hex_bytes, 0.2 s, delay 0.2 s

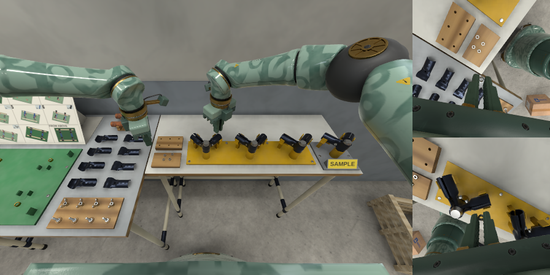R 45 438 417, 0 100 0, 77 0 64, 9. L -199 417 340, -1 100 1, 35 1 -94, 9. Base. Head 0 50. Camera 586, 0 76 65, 100 0 0

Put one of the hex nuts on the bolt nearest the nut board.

8037FC801800800800FFF800800800800800800FEE807801801800800
